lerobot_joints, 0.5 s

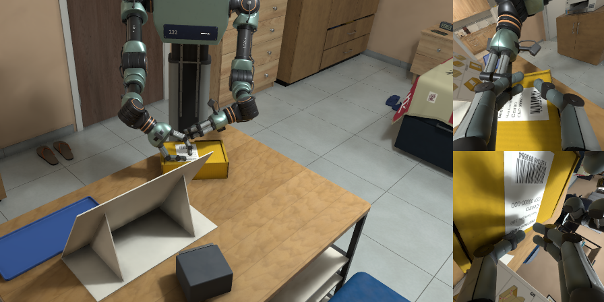R joints 52 -4 38 50 -77 -107, 694 -11 93, 18 78 -60, -31 62 72, 11, tips 0 -14 144, 12 15 147, -12 15 147. L joints 26 -4 76 65 -79 -4, 610 -3 132, 25 -91 -32, -93 -13 -34, 16, tips 0 17 145, 12 -16 147, -12 -16 147. Torso joints 732. Base. Camera 1949 -9 955, -83 9 -56, 7 100 7
{"right_j1.pos": 51.5, "right_j2.pos": -4.3, "right_j3.pos": 37.7, "right_j4.pos": 49.6, "right_j5.pos": -76.6, "right_j6.pos": -107.0, "right_grip.pos": 9, "right_thumb_x.pos": 0.0, "right_thumb_y.pos": -13.7, "right_thumb_z.pos": 143.8, "right_index_x.pos": 11.5, "right_index_y.pos": 14.9, "right_index_z.pos": 146.6, "right_middle_x.pos": -11.5, "right_middle_y.pos": 14.6, "right_middle_z.pos": 146.6, "left_j1.pos": 26.3, "left_j2.pos": -3.6, "left_j3.pos": 75.9, "left_j4.pos": 64.6, "left_j5.pos": -79.3, "left_j6.pos": -3.8, "left_grip.pos": 13, "left_thumb_x.pos": 0.0, "left_thumb_y.pos": 17.3, "left_thumb_z.pos": 145.3, "left_index_x.pos": 11.5, "left_index_y.pos": -15.5, "left_index_z.pos": 146.7, "left_middle_x.pos": -11.5, "left_middle_y.pos": -16.0, "left_middle_z.pos": 146.6, "t1.pos": 732.0, "forward.pos": 0.0, "left.pos": 0.0, "turn_left.pos": 0.0}

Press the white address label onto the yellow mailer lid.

{"right_j1.pos": 50.7, "right_j2.pos": -4.3, "right_j3.pos": 39.4, "right_j4.pos": 48.9, "right_j5.pos": -78.1, "right_j6.pos": -105.2, "right_grip.pos": 52, "right_thumb_x.pos": 0.0, "right_thumb_y.pos": -60.7, "right_thumb_z.pos": 145.8, "right_index_x.pos": 11.5, "right_index_y.pos": 24.4, "right_index_z.pos": 146.6, "right_middle_x.pos": -11.5, "right_middle_y.pos": 24.6, "right_middle_z.pos": 146.6, "left_j1.pos": 25.4, "left_j2.pos": -2.2, "left_j3.pos": 80.0, "left_j4.pos": 65.4, "left_j5.pos": -80.9, "left_j6.pos": -1.0, "left_grip.pos": 27, "left_thumb_x.pos": 0.0, "left_thumb_y.pos": 28.8, "left_thumb_z.pos": 145.3, "left_index_x.pos": 11.5, "left_index_y.pos": -28.1, "left_index_z.pos": 146.7, "left_middle_x.pos": -11.5, "left_middle_y.pos": -27.5, "left_middle_z.pos": 146.6, "t1.pos": 731.0, "forward.pos": 0.1, "left.pos": 0.0, "turn_left.pos": 0.0}
